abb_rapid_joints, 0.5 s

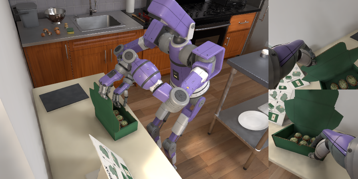R joints 58 51 -68 136 7 -70 92, 417 -63 912, 17 37 -91, 99 -6 16, 21, tips 15 27 125, 21 61 126, 4 66 125, -12 64 122. L joints 99 22 -61 104 38 -99 63, 569 22 1119, 15 0 -99, -99 0 -15, 1, tips 15 -38 125, 21 -54 126, 4 -54 126, -13 -54 122. Torso joints 459. Base. Camera 950 753 1772, -49 -63 -60, -81 58 5
T_ROB_R: MoveAbsJ [57.8,50.7,-68.2,136.0,7.1,-69.5,91.7], vmax, fine, tool0;
T_ROB_R: g_MoveTo 21.4;
T_ROB_R: Set_thumb [15.2,27.1,124.5];
T_ROB_R: Set_index [20.6,61.3,125.7];
T_ROB_R: Set_middle [4.2,65.8,125.0];
T_ROB_R: Set_ring [-12.4,63.8,121.6];
T_ROB_L: MoveAbsJ [99.4,21.8,-60.5,103.8,37.8,-99.5,62.5], vmax, fine, tool0;
T_ROB_L: g_MoveTo 0.7;
T_ROB_L: Set_thumb [15.4,-38.0,125.1];
T_ROB_L: Set_index [20.9,-53.7,125.9];
T_ROB_L: Set_middle [3.8,-53.7,125.9];
T_ROB_L: Set_ring [-12.7,-54.0,122.2];
Set_torso [459.2];
Set_base [0.0,0.0,0.0];

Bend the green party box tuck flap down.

T_ROB_R: MoveAbsJ [57.8,50.7,-68.1,136.1,7.2,-69.7,91.7], vmax, fine, tool0;
T_ROB_R: g_MoveTo 3.7;
T_ROB_R: Set_thumb [15.4,36.8,124.5];
T_ROB_R: Set_index [20.6,51.7,125.8];
T_ROB_R: Set_middle [4.2,57.1,125.1];
T_ROB_R: Set_ring [-12.4,54.2,121.7];
T_ROB_L: MoveAbsJ [97.3,24.3,-63.4,111.3,28.8,-97.7,66.2], vmax, fine, tool0;
T_ROB_L: g_MoveTo 0.0;
T_ROB_L: Set_thumb [17.5,-63.7,113.1];
T_ROB_L: Set_index [20.0,-40.6,119.6];
T_ROB_L: Set_middle [4.8,-47.3,121.5];
T_ROB_L: Set_ring [-12.0,-47.8,120.5];
Set_base [0.1,-0.1,0.0];
